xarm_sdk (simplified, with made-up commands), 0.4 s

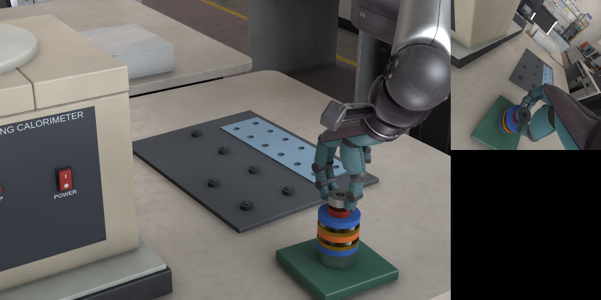R 495 372 128, 0 0 -100, 1 -100 0, 29, tips 14 23 124, 25 65 126, 7 67 126, -9 40 59, -21 39 54. Base. Camera 1063 1105 631, -42 -80 -43, -88 47 -1
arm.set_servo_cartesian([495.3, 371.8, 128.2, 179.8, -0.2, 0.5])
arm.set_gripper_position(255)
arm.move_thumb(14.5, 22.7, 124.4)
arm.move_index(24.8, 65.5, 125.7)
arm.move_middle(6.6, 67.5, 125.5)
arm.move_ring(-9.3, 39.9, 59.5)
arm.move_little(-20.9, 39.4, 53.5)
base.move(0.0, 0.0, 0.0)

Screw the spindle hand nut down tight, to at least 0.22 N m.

arm.set_servo_cartesian([495.3, 373.4, 127.8, 180.1, 0.1, 25.6])
arm.set_gripper_position(415)
arm.move_thumb(14.4, 16.6, 124.4)
arm.move_index(23.9, 78.6, 124.7)
arm.move_middle(6.0, 77.7, 124.7)
arm.move_ring(-9.3, 39.9, 63.8)
arm.move_little(-21.1, 39.4, 56.3)
base.move(-0.1, -0.1, 0.0)
